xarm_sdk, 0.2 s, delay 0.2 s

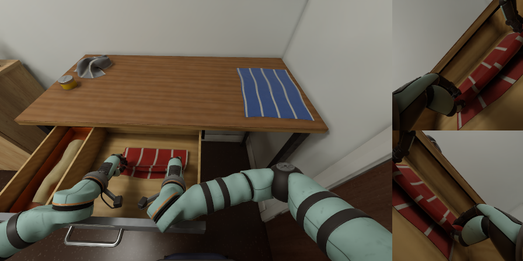R 453 70 27, 38 -1 -93, 92 -4 38, 0, tips 13 37 102, 18 47 105, 3 47 104. L 461 259 27, 38 -2 -93, -92 5 -38, 0, tips 13 -35 103, 17 -47 105, 4 -49 104. Base. Head 0 36. Camera 213 2 530, 64 0 -77, 0 -100 0
right.set_servo_cartesian([453.0, 69.9, 27.3, 157.7, -0.1, 87.6])
right.set_gripper_position(0)
right.move_thumb(12.6, 36.6, 102.2)
right.move_index(18.0, 46.6, 104.7)
right.move_middle(3.2, 47.0, 103.7)
left.set_servo_cartesian([461.3, 259.4, 27.3, -157.8, 0.2, -92.8])
left.set_gripper_position(1)
left.move_thumb(12.9, -35.2, 102.6)
left.move_index(17.1, -47.1, 104.7)
left.move_middle(3.5, -48.8, 103.9)
base.move(0.0, 0.0, 0.0)
head.move(0.0, 35.6)

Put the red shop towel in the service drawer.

right.set_servo_cartesian([448.3, 70.5, 26.6, 161.7, -0.3, 87.6])
right.move_thumb(12.6, 32.4, 103.4)
right.move_index(17.9, 47.6, 104.8)
right.move_middle(3.2, 50.0, 104.8)
left.set_servo_cartesian([456.4, 259.8, 26.2, -161.8, -0.1, -92.8])
left.set_gripper_position(0)
left.move_thumb(12.9, -31.2, 103.6)
left.move_index(17.1, -48.1, 104.7)
left.move_middle(3.5, -50.9, 104.9)
base.move(0.0, -0.1, 0.0)
